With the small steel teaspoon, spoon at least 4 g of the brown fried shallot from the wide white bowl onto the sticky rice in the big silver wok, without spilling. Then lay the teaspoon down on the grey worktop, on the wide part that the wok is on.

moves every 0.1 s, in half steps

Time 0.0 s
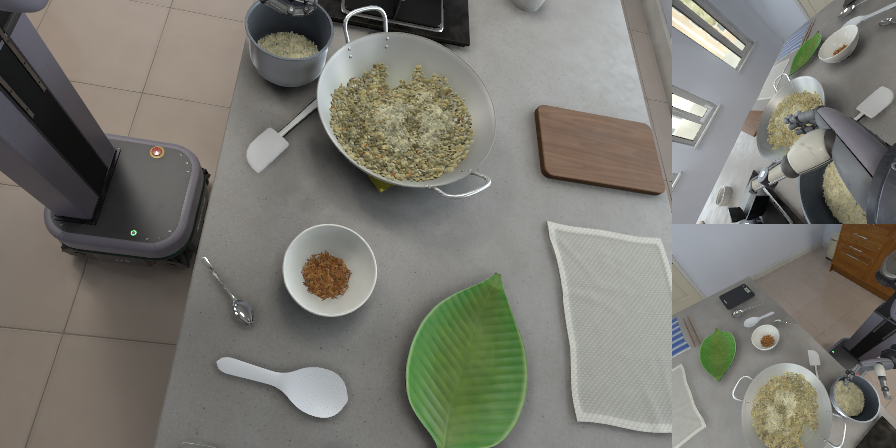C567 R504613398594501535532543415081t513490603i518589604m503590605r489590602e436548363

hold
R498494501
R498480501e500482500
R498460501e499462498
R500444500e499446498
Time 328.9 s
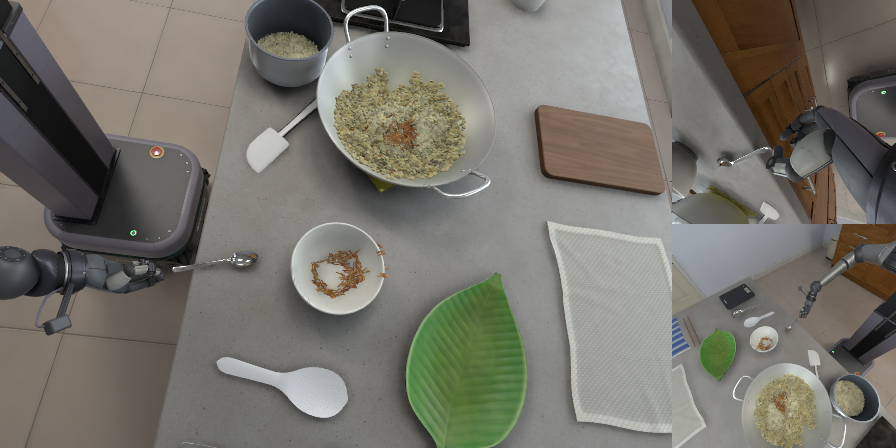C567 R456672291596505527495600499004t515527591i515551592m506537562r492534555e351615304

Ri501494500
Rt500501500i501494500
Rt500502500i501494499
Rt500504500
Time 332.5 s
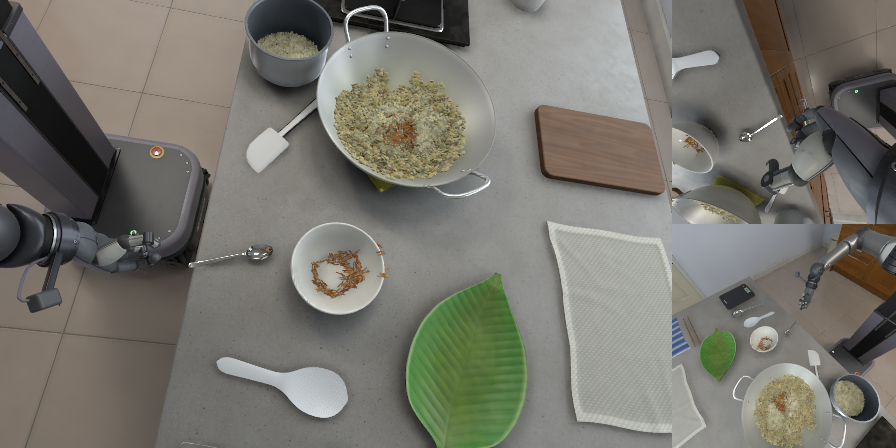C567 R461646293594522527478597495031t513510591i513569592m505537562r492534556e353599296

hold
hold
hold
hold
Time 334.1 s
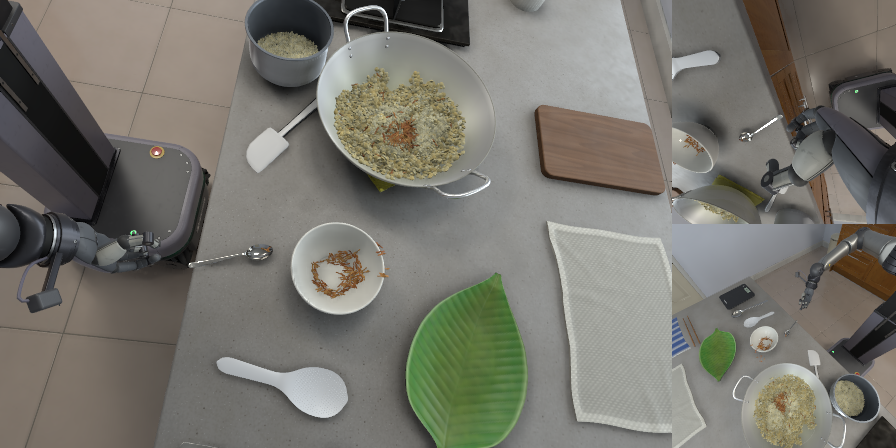C567 R461646293594522527478597495031t513510591i513569592m505537562r492534556e353599296

hold
hold
hold
hold
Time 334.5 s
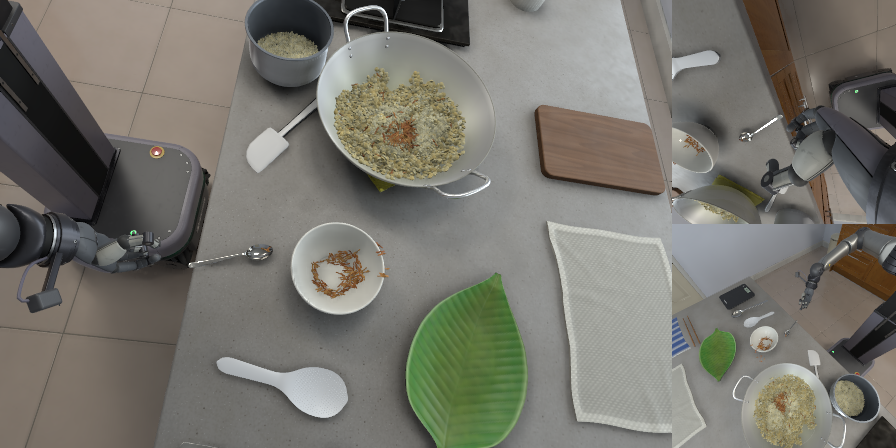C567 R461646293594522527478597495031t513510591i513569592m505537562r492534556e353599296

done
